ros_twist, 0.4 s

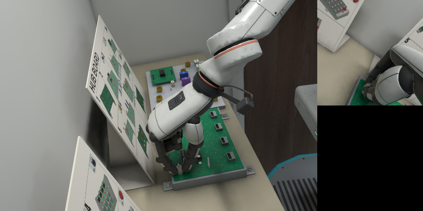R 579 305 39, 3 1 -100, 99 12 3, 0, tips 21 52 176, 23 81 178, 9 64 90, -14 61 79, -31 59 72. Camera 528 809 561, 11 -82 -57, -99 -2 -17

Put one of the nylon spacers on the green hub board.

twist: {linear: {x: 0.000, y: 0.000, z: 0.000}, angular: {x: 0.00, y: 0.00, z: 0.00}}
gripper: {position: 0.004}
thumb: {thumb_x: -0.001, thumb_y: -0.017, thumb_z: 0.003}
index: {index_x: -0.003, index_y: 0.017, index_z: 0.003}
middle: {middle_x: 0.000, middle_y: 0.000, middle_z: 0.000}
ring: {ring_x: 0.000, ring_y: 0.000, ring_z: 0.000}
little: {little_x: 0.000, little_y: 0.000, little_z: 0.000}
